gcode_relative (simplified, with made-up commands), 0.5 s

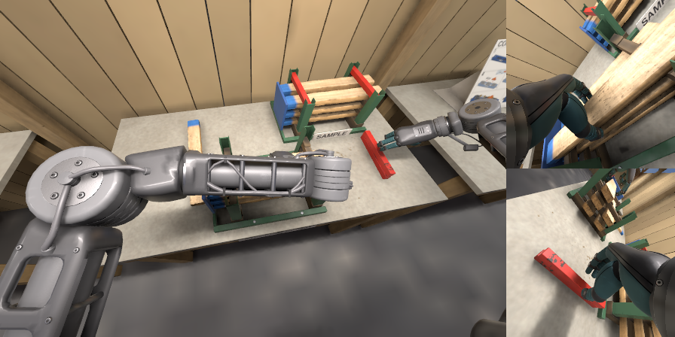R 531 -599 80, 34 -2 -94, 6 100 0, 31, tips 15 24 124, 24 70 125, 6 70 125, -10 40 66. L 441 -117 150, 0 32 -95, -100 0 0, 63, tips 15 -7 124, 23 -86 125, 7 -85 125, -10 -41 59. Base. Head -10 60. Camera 226 -12 606, 49 -9 -87, -17 -98 0

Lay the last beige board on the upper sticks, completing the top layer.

T1 G91 G1 X0.0 Y0.0 Z0.0 A0.0 B0.0 C0.0 S31.1
T2 G91 G1 X6.7 Y9.3 Z31.5 A0.0 B0.0 C-3.1 S65.4
T2 M100 (thumb) 0.2 0.2 0.0
T2 M100 (index) 0.0 -0.9 0.1
T2 M100 (ring) 0.1 1.6 4.0
